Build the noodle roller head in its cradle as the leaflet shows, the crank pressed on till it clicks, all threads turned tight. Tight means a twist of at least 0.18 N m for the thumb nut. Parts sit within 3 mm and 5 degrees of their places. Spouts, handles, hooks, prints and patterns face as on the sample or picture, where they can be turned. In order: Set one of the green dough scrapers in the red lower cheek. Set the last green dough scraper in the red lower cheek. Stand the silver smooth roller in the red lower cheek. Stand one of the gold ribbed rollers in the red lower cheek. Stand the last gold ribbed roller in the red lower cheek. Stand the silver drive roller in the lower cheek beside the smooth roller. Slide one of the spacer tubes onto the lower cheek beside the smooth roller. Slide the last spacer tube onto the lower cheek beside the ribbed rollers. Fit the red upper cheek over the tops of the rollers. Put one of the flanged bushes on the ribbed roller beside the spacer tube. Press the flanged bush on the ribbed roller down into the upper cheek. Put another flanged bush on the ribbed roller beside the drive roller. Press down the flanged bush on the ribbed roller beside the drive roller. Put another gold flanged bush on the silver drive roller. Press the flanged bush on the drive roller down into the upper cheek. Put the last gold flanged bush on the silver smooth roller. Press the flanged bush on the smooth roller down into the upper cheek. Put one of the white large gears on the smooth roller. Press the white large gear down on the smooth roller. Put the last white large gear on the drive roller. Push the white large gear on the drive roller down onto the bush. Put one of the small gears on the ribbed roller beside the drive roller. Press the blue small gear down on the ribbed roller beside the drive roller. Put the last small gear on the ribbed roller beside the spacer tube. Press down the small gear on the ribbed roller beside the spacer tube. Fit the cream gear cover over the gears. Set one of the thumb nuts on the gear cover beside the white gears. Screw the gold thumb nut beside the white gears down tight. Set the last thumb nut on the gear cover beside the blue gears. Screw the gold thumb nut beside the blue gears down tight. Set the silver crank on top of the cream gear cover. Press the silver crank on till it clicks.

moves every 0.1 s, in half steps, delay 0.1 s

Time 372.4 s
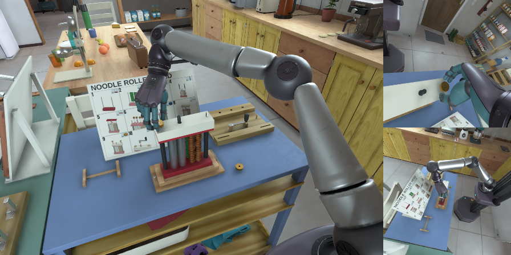C537 R471598387500600500468500405037t515521624i524573626m507573625r490540566l478539560e551554366

hold
hold
R502500499500508500500t500508501i500493500m500491500
R503498501500520500500t500511501m500489500
R503498501502554499500t500507500i500493500m500494500
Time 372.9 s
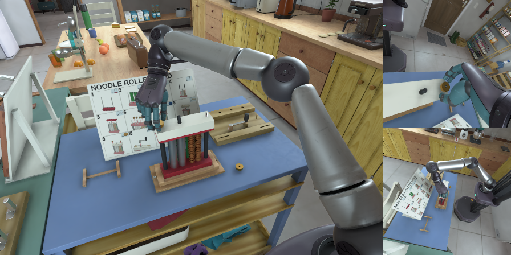C537 R472598387500600500469500405034t515522624i524571626m507571626r490540566l478539560e549556366

R503496501502590499500t500501499
R503498498500618500500t500507498i499496499m499495498r500500499l501500499
R503498498501630502500t501515495i499493497m499491496r500500497l501500497
R503498498501634502500t502520494i498490497m499489495
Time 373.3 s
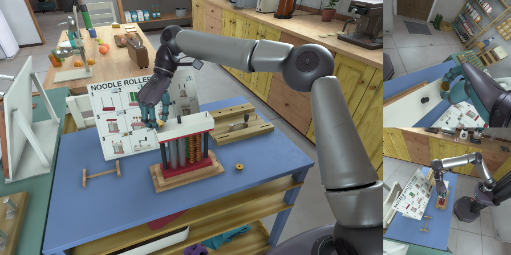C537 R472598388501600500433501426023t515528624i524565626m506566626r490540565l479539559e561546362

R502498499501636502500r500500497l501500497
R503498501501636502500t501516495i499493498m500491496r500500497
R503500501501634502500t501513496i499495498m500492497l501500498
R503498501501624502500r500501497l500500498
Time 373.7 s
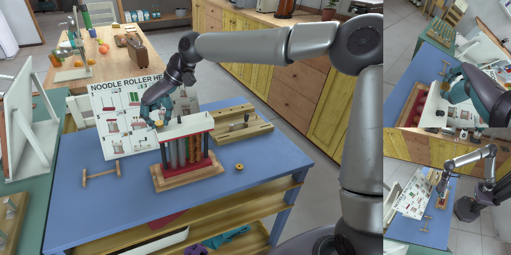C537 R472598387502600500400502494020t515529624i524564625m506565625r490540562l479539556e570530344

R504498499501614502500t501515496i499493498l500500498
R504498499501606502500r500501497l500500498
R504498499503604501500t500514496i499494498l500501498
R503498501503604501500t500517495i499492498m500490497r500501498
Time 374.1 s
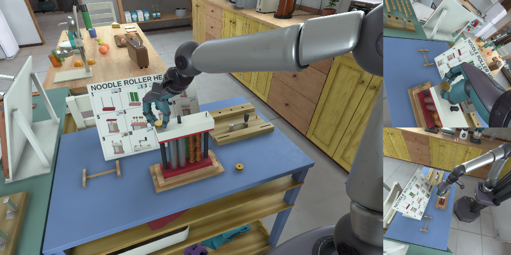C537 R472598387501600499419502558020t516529624i524564625m506565625r490541558l479539553e564522325

R503498501503612501500t501519494i499491498m500489496l500501499
R504498502503620501500r500501499l500501499
R504498502503626501500r500501499l500501499
R504498502502632499500l500501499e404536515
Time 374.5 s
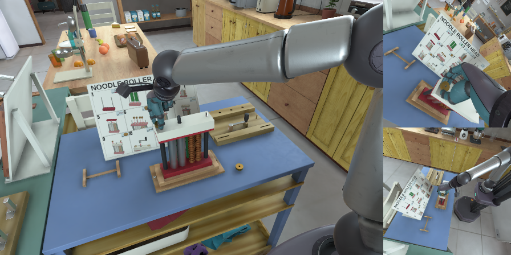C537 R471598387500600499467501595020t516530624i524564625m507565625r490542557l478541552e556521317

R506498501502634499500
R506500501502636499500
R504500499502636499500
R504500499501634497500
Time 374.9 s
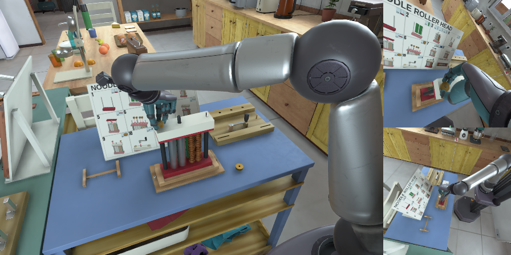C537 R471598388500600500541501591020t516529624i524563625m507564625r490542556l478542551e539528320

R505500497499604498500
R505500497499562498500
hold
hold
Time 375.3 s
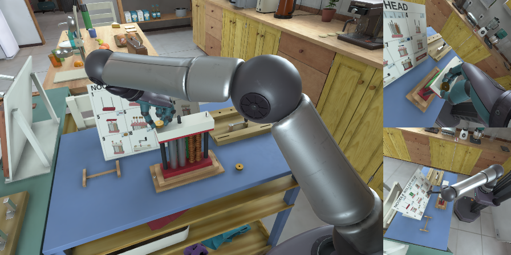C537 R471598388500600501587499550020t515528624i524563625m507564625r490543556l478542551e525539325

hold
hold
hold
R503498498500500500500
hold
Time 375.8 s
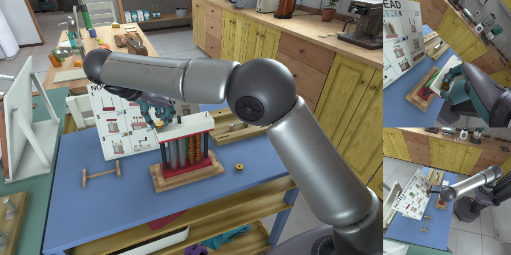C537 R471598387501600501588499547020t515528624i524563625m507564625r490543556l478542551e524540325

hold
hold
R504500499497492502500t500515496i499495498m499493497
R506500501497480502500t500505499i499498499m500498499
R506500501497444502500t500499500i500501500m500501500
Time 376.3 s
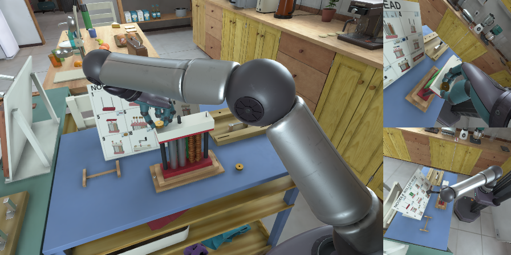C537 R471598387501600501588498547020t515528624i524563625m506564625r490543556l478542551e524540325

R506500501497408499500t500497500i500503500m500503500
R504500499498380501500t500496500i500505500m500505500
R503500498498368501500t500494499i500508500m500508500r500500503l501498504
R502500496498364501500t499495499r500499504l500499503
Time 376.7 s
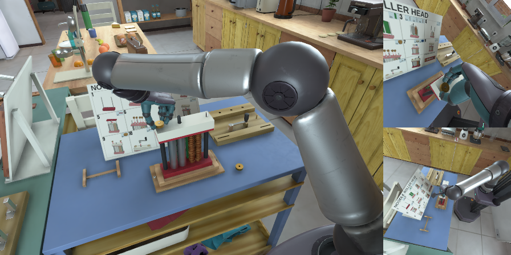C537 R472598388501600500562499579028t516523625i524566625m506567625r490543556l478542551e533532321

R501498494498364501500t499498500m500503500r500498507l501498506
R501498494498366501500r500499504l500499503
R499498496501370502500t500502500r500500503l500500503
R501496497502380503500r500500502l500500502
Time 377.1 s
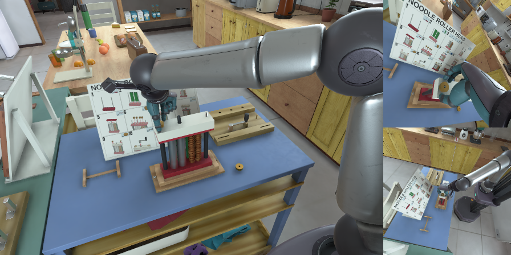C537 R472599388501600499490501600038t515519624i524572625m506573625r490541562l479539556e551523317

R501496497502388503500t500501500
R502496499501394504500r500500502l501500502
R500494500501396504500r500500502
R500494500501396504500
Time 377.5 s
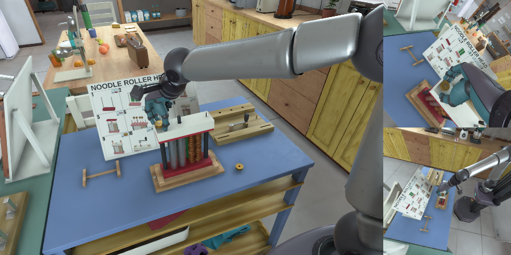C537 R472599387502600499432502573037t515521624i524572625m506573625r490541565l479539559e561521320

R500492500501390504500e546530599
R500492500499382506500e542548623
R501492502499372506500
R503490501497366507500
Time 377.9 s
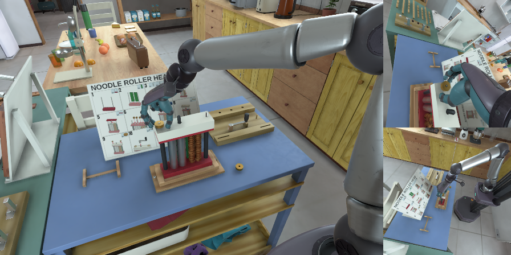C537 R472599387503600500402503520037t515521624i524572625m506573625r490541566l479539560e568525335

R503490501497364507500
R503492501498364504500
R503496501498364504500
R503496501497364502500
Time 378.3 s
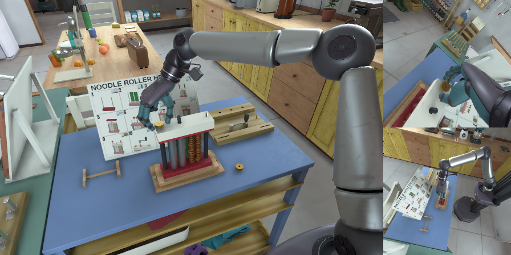C537 R472598387501600501415502447037t515521624i524572625m506573625r490541566l479539560e566539356

R503498501497388502500
R503498501498430501500
R503498498498468501500
hold
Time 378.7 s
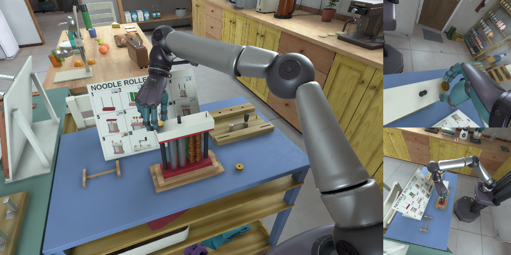C537 R471599388501600500465501406037t515521624i524572625m506573625r490541566l479539560e550554365

hold
hold
hold
hold
R502496499
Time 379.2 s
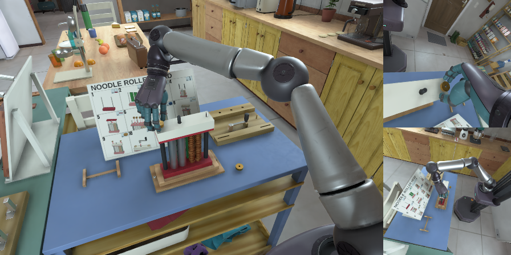C537 R472598387501600500469500405037t515521624i524572625m506573625r490541566l479539560e549555366

hold
hold
hold
R503498498501506502500t500506500i500495500m500494500
R503498498501518502500t500502500i499500500m500499500
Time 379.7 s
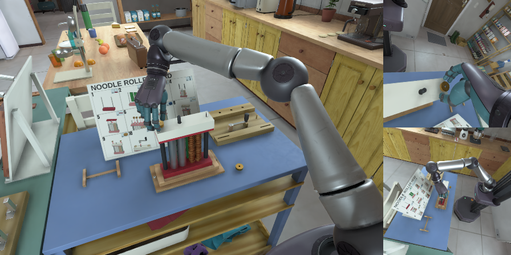C537 R471598387501600500469500405036t515521624i524572625m506572625r490541566l479539560e548555366

R503496498500556500500t500508499i499497500m500496499r500500499l500500499
R503496498500592500500t500504500i500496500m500495500r500499500l500499500
R504498499500622500500i500496500m500496500
R505498497500634500500t500498500i500496500m500496500
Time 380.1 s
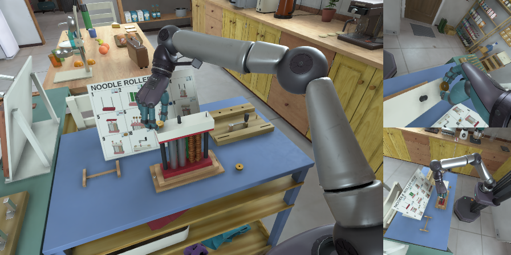C537 R471598387501600500439501420025t514527624i524567625m506566625r490540566l479539559e556550364

R503498498501638502500i500496500m500499500
R504500499501638502500i500496500m499500500
R504500502501636502500t501508499i500498500m500497499r500500499l500501499
R506500501501634502500t502516496i499495498m500493497r500500497l501500498
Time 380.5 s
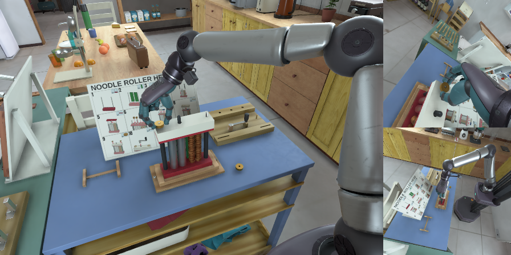C537 R471598387502600500401502486025t514525624i524564625m506565625r490540566l479539560e569532348

R504498499501624502500t502521494i498492497m500491496l501500497
R503498501503614501500t502519495r500500497l501500497
R503496501503606501500i499491497m499491497r500500497
R503496501503602501500r500500497l500500498
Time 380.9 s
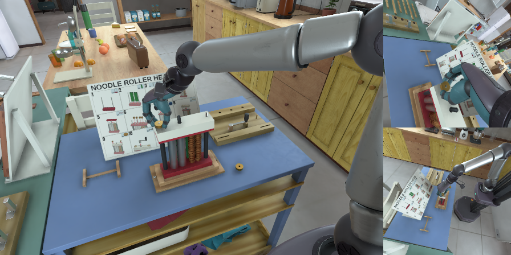C537 R472598387502600499415502553021t515529624i523564625m506564624r491540562l479539556e566522327

R503496501502602503500r500500497l500500498
R503496501503608501500
R504496502503620501500r500501497l500501498
R504496502503630501500
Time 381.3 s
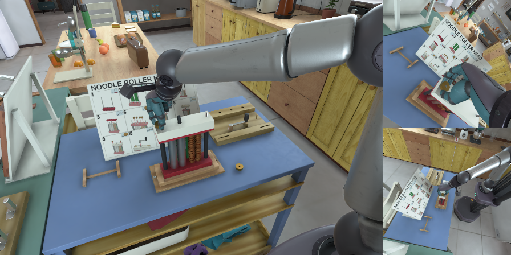C537 R471598387501600499460502592020t515529624i524564625m506564625r491540559l479539554e558521318

R504496502503636501500
R504496502504638499500t500518494r499501499l500501499
R504498499503640498500
R504498499502640499500
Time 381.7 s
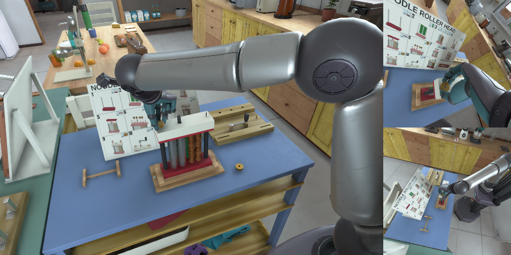C537 R471598387500600499535501594020t515528624i524563625m506564625r490541557l479541552e543526318

R506498498500638500500t501519494i498493498m500492497r500501499l500501499
R505498497499614498500
R505498497499572498500
hold
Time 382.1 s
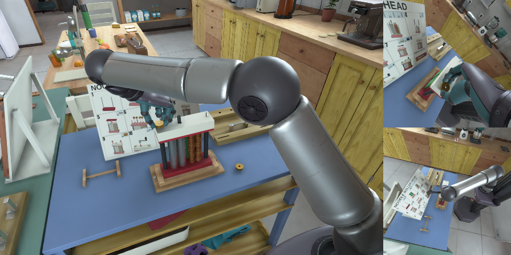C537 R471598388500600501589500546020t515528624i523563625m506564625r490542556l478542551e524539324

hold
hold
hold
hold
R503498498500500500500
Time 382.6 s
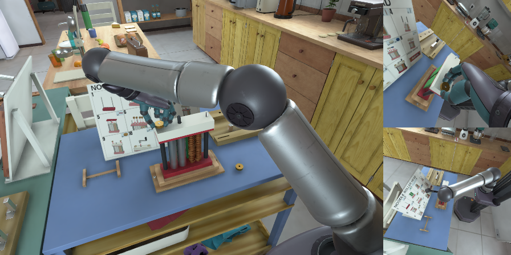C537 R471598387501600501592499538020t515528624i523563625m506564625r490542556l478542551e521543326

hold
hold
hold
R504498499497492502500t501516495i499493498m500492497r500501500
R504498499497478502500t500507498i500497499m500497499
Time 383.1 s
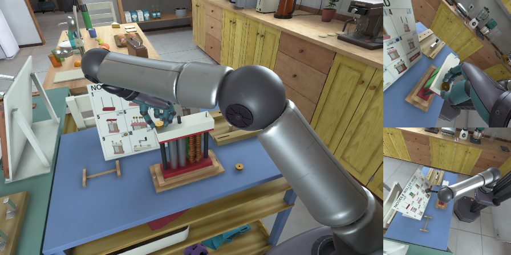C537 R471598387501600502593498538020t515528624i523563625m506564625r490542556l478542551e521543326

R506496501497442502500t500499500i500501500m500501500r500499500
R506498501497404502500t500498500i500503500m500503500r500499500
R504498499498374501500t500496500i500505500m500505500
R503498498498362501500t500494500i500507500m500507500r500500503l501498502
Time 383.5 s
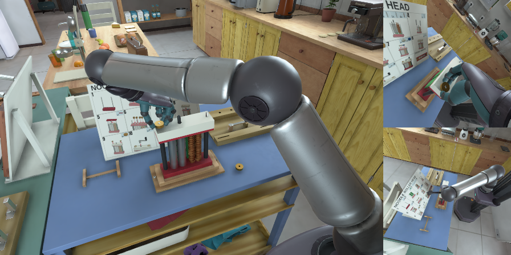C537 R471598388500600500580500561025t515525624i524565625m506565625r490542556l478542551e526537322

R502498496498358501500t500495500i500506500r500499503l501497503
R501498494499358503500t500498500r500499507l500498505
R501500494501364502500
R501498494502370503500l500500502
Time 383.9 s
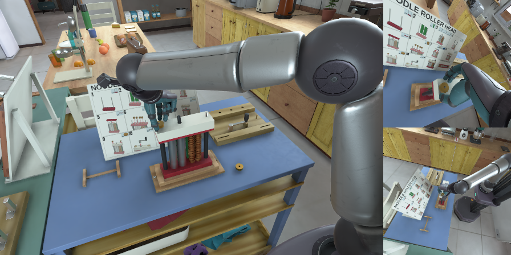C537 R472598388501600499513501599037t515520624i524572625m506572625r490540560l479539555e545525317

R502498496501380502500r500500502l501500502
R502496499499388503500r500500502
R502496499501394504500l500500502
R501494502501396504500
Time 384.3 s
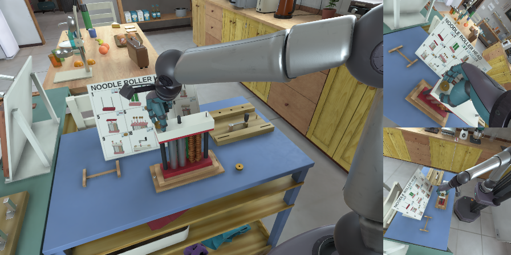C537 R472599387502600499446502584037t515520624i524572625m506572625r490540565l479539558e558521318

R501494502501396504500l500500501
R501494502501392504500
R500494500499382506500e539542615
R500492500499370506500
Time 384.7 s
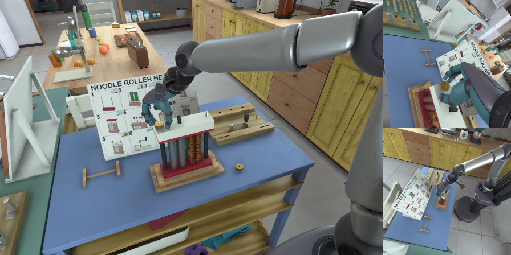C537 R472599387503600500408503539037t515520624i524572625m506572625r490540566l479539559e565523328

R503492501497362507500
R503492501496360505500
R503494501496358505500
R504494502498358504500
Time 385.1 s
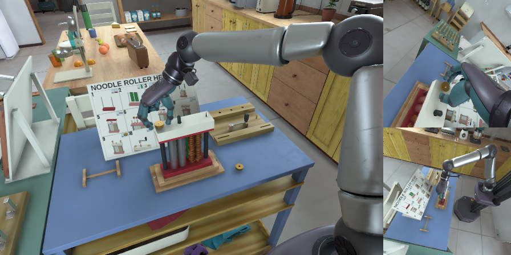C537 R471598387502600501406502466037t515520624i524572625m506572625r490540566l479539559e567534349

R504496502498358504500
R504498499497372502500
R503500498497414499500
R503498498497456499500
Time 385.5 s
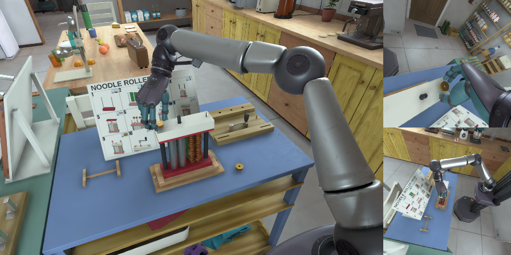C537 R471598388500600501459501409037t515520624i524572625m506572625r490540566l479539559e552551364

hold
hold
hold
R502500499500506500500t500502500i500499500m500498500
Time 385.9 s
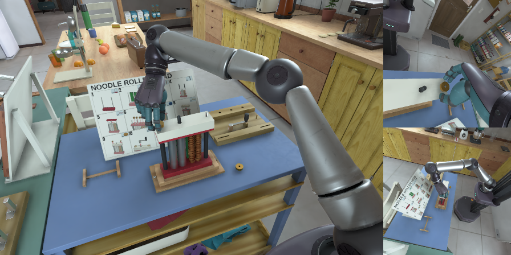C537 R472598387501600500477500403037t515520624i524572625m506572625r490540566l479539559e545556365

R502500499500518500500t500509500i500492500m500492500
R504498499501556502500t501505499i500498500m500498499
R504496499501594502500t500503500i500497500m500496500
R505496497501624502500t500503500i500496500m500496500
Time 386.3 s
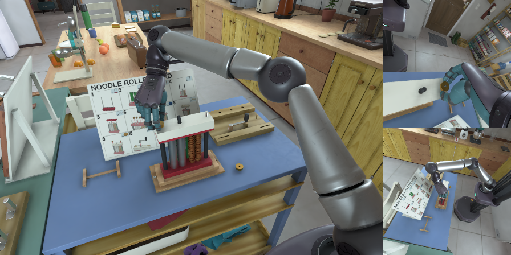C537 R471598387501600500467500406026t515526624i524568625m506567625r490540566l479539559e549554365

R503498498500636500500t500502500i500496500m500496500
R503500498500640500500t500503500i500501500m500496500
R502500499501642502500t501504499i499499499m500498499
R504500499501642502500t502512497i499494499m500496498r500500498l500501498
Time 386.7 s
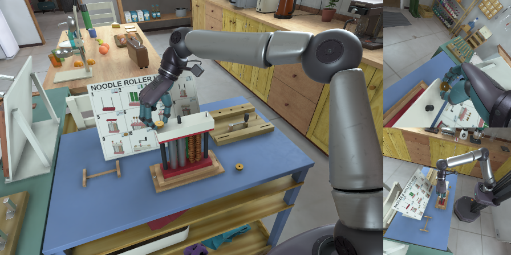C537 R471598387502600500413502451023t514527624i524566625m506564625r490540566l479539559e565537354

R504500499501640502500t503519495i499491498m500493497r500500497l501500497
R503500498501630502500t503519494i499491498m500492497l501501497
R503498498502618503500i499490497r500500497l501501498
R502498499502610503500m500492497r500500497l500500498
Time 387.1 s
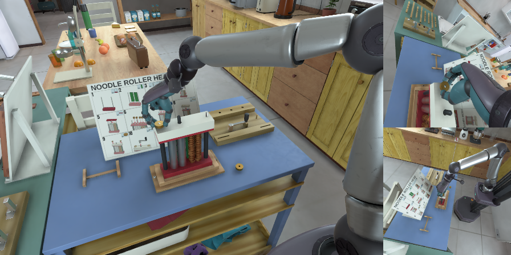C537 R472598387502600499404502528020t515530624i524565625m506563625r490540563l479539556e567524332

R502498499503606501500l500500498
R501498497503604501500r500500497l500500498
R502498499503608501500
R502498499503616501500r499501497l500501498
